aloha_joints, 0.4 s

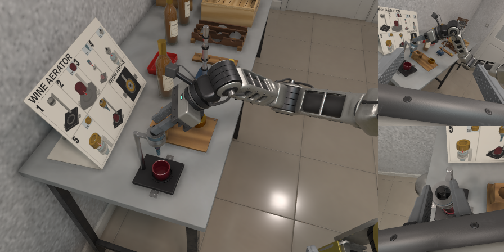R joints 46 43 -22 110 -140 87 26, 568 -277 236, 74 5 -67, 7 -100 0, 29. L joints 37 51 -9 131 -70 52 -6, 371 95 394, 27 -96 -7, -94 -28 19, 110. Torso joints 412. Base. Camera 452 206 785, 5 -66 -75, -100 -6 -1
[0.654, 0.889, -0.157, 2.279, -1.220, 0.906, -0.105, 1.00, 0.795, 0.745, -0.388, 1.912, -2.438, 1.513, 0.461, 0.26, 0.412, 0.000, 0.000, 0.000]

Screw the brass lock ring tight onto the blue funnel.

[0.652, 0.889, -0.157, 2.280, -1.220, 0.905, -0.107, 1.00, 0.806, 0.855, -0.323, 1.862, -2.214, 1.591, 0.258, 0.75, 0.412, 0.000, 0.000, 0.000]
